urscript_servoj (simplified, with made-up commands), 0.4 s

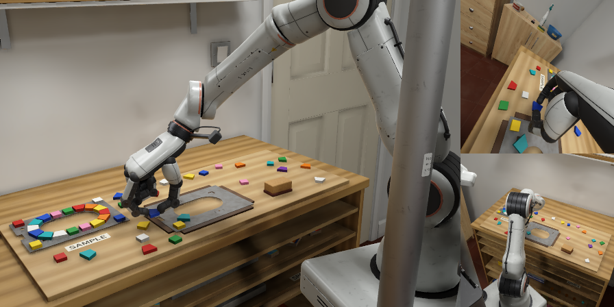R joints -33 22 107 38 50 -110, 462 419 47, 1 1 -100, -7 100 1, 7, tips 24 47 154, 25 87 156, 9 64 89, -14 61 80, -31 59 72. Torso joints 447. Base. Camera -536 608 550, 88 -34 -33, -36 -93 -1
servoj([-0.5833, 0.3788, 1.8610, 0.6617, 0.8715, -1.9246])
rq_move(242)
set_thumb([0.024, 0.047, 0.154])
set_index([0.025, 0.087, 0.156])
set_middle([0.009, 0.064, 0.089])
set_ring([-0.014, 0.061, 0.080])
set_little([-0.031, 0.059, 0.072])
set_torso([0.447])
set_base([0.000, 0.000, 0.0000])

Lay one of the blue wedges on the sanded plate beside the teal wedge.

servoj([-0.4769, 0.5314, 1.6432, 0.3763, 1.3021, -2.3449])
rq_move(255)
set_thumb([0.025, 0.053, 0.151])
set_index([0.026, 0.082, 0.153])
set_middle([0.009, 0.063, 0.089])
set_ring([-0.015, 0.060, 0.080])
set_base([0.000, 0.000, -0.0001])
